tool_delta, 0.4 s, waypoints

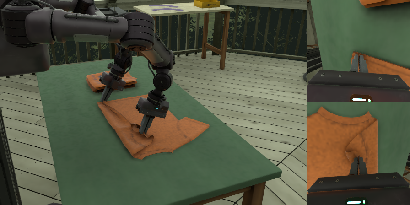R -39 629 1061, -36 92 -15, -85 -39 -36, 4. L -233 641 1364, -46 87 -20, 80 50 34, 3. Base. Camera 664, 0 43 90, 100 0 0

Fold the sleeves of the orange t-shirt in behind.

R500555466513500500501 L500499500500500500497 B500500500
